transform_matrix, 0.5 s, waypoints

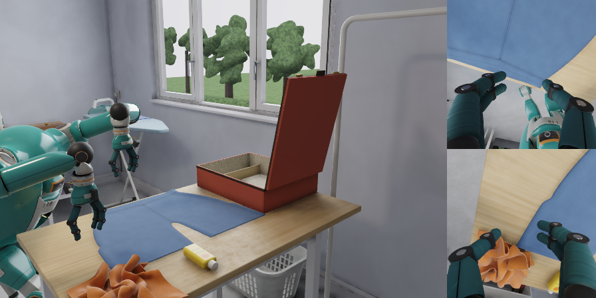R 490 -408 117, -1 0 -100, 32 95 0, 60, tips 0 -43 146, 12 34 147, -12 34 147. L 470 -26 183, 0 1 -100, -46 -89 -1, 60, tips 0 44 146, 12 -33 147, -12 -33 147. Base. Camera 1004 -1391 624, -10 96 -25, 100 10 -1
right matrix: -0.948 0.319 -0.007 0.490 0.319 0.948 -0.001 -0.408 0.007 -0.003 -1.000 0.117; gripper: 0.060; thumb: 0.000 -0.043 0.146; index: 0.012 0.034 0.147; middle: -0.012 0.034 0.147
left matrix: 0.890 -0.456 0.004 0.470 -0.456 -0.890 0.006 -0.026 0.001 -0.007 -1.000 0.183; gripper: 0.060; thumb: 0.000 0.044 0.146; index: 0.012 -0.033 0.147; middle: -0.012 -0.033 0.147
base: 0.000 0.000 0.000

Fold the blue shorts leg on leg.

right matrix: -0.742 0.670 -0.010 0.567 0.670 0.742 0.001 -0.421 0.008 -0.005 -1.000 0.065; gripper: 0.045; thumb: 0.000 -0.032 0.145; index: 0.012 0.030 0.147; middle: -0.012 0.030 0.147
left matrix: 0.490 -0.872 0.004 0.404 -0.872 -0.490 0.002 -0.116 0.000 -0.004 -1.000 0.076; gripper: 0.046; thumb: 0.000 0.032 0.146; index: 0.012 -0.031 0.146; middle: -0.012 -0.031 0.146
